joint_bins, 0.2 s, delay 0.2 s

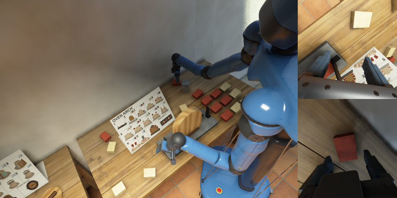R joints 32 37 55 0 -92 -47, 556 -519 68, 0 0 -100, 25 -97 0, 78. L joints 0 -6 126 0 -96 -80, 467 216 150, 42 0 -91, 89 17 42, 78. Torso joints 723. Base. Camera 236 648 1194, 33 -58 -74, -93 -32 -16

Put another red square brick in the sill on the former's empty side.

128 129 117 129 140 128 211 128 128 128 128 128 128 213 128 128 128 128
